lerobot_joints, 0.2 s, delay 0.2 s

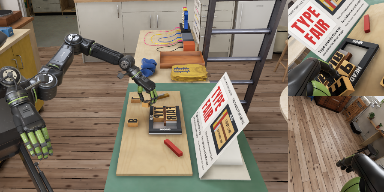R joints 119 14 -83 103 83 -97 88, 423 30 265, 0 0 -100, 100 0 0, 96, tips 15 -12 123, 21 106 124, 4 106 125, -13 107 122, -28 104 102. L joints 63 132 -81 105 109 -35 -8, 221 649 92, 4 3 -100, -92 -38 -5, 27, tips 15 -26 124, 24 -68 125, 6 -68 125, -10 -43 56, -22 -42 51. Torso joints 287. Base. Camera 1216 -202 828, -68 56 -47, 65 76 -3
{"right_j1.pos": 118.5, "right_j2.pos": 14.3, "right_j3.pos": -82.8, "right_j4.pos": 102.9, "right_j5.pos": 83.1, "right_j6.pos": -96.7, "right_j7.pos": 87.7, "right_grip.pos": 100, "right_thumb_x.pos": 15.0, "right_thumb_y.pos": -12.1, "right_thumb_z.pos": 123.1, "right_index_x.pos": 21.1, "right_index_y.pos": 105.7, "right_index_z.pos": 124.2, "right_middle_x.pos": 4.0, "right_middle_y.pos": 106.3, "right_middle_z.pos": 125.3, "right_ring_x.pos": -12.5, "right_ring_y.pos": 106.7, "right_ring_z.pos": 121.6, "right_little_x.pos": -28.1, "right_little_y.pos": 104.4, "right_little_z.pos": 102.2, "left_j1.pos": 62.6, "left_j2.pos": 131.6, "left_j3.pos": -80.8, "left_j4.pos": 105.0, "left_j5.pos": 109.2, "left_j6.pos": -34.6, "left_j7.pos": -7.7, "left_grip.pos": 28, "left_thumb_x.pos": 15.2, "left_thumb_y.pos": -25.7, "left_thumb_z.pos": 124.1, "left_index_x.pos": 24.2, "left_index_y.pos": -67.7, "left_index_z.pos": 125.0, "left_middle_x.pos": 6.3, "left_middle_y.pos": -67.9, "left_middle_z.pos": 125.0, "left_ring_x.pos": -9.7, "left_ring_y.pos": -43.1, "left_ring_z.pos": 55.7, "left_little_x.pos": -22.0, "left_little_y.pos": -41.6, "left_little_z.pos": 50.8, "t1.pos": 286.8, "forward.pos": 0.0, "left.pos": 0.0, "turn_left.pos": 0.0}

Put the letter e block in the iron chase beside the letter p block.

{"right_j1.pos": 118.5, "right_j2.pos": 14.3, "right_j3.pos": -82.8, "right_j4.pos": 102.9, "right_j5.pos": 83.1, "right_j6.pos": -96.7, "right_j7.pos": 87.7, "right_grip.pos": 100, "right_thumb_x.pos": 14.9, "right_thumb_y.pos": -12.0, "right_thumb_z.pos": 123.1, "right_index_x.pos": 21.1, "right_index_y.pos": 105.6, "right_index_z.pos": 124.3, "right_middle_x.pos": 3.9, "right_middle_y.pos": 106.3, "right_middle_z.pos": 125.3, "right_ring_x.pos": -12.6, "right_ring_y.pos": 106.7, "right_ring_z.pos": 121.6, "right_little_x.pos": -28.2, "right_little_y.pos": 104.3, "right_little_z.pos": 102.2, "left_j1.pos": 78.3, "left_j2.pos": 117.1, "left_j3.pos": -83.3, "left_j4.pos": 93.0, "left_j5.pos": 121.0, "left_j6.pos": -52.7, "left_j7.pos": -51.6, "left_grip.pos": 13, "left_thumb_x.pos": 16.2, "left_thumb_y.pos": -41.7, "left_thumb_z.pos": 120.0, "left_index_x.pos": 23.2, "left_index_y.pos": -60.2, "left_index_z.pos": 123.3, "left_middle_x.pos": 6.0, "left_middle_y.pos": -60.0, "left_middle_z.pos": 122.5, "left_ring_x.pos": -9.8, "left_ring_y.pos": -43.3, "left_ring_z.pos": 55.6, "left_little_x.pos": -21.5, "left_little_y.pos": -41.2, "left_little_z.pos": 51.2, "t1.pos": 286.9, "forward.pos": -0.1, "left.pos": 0.0, "turn_left.pos": 0.0}
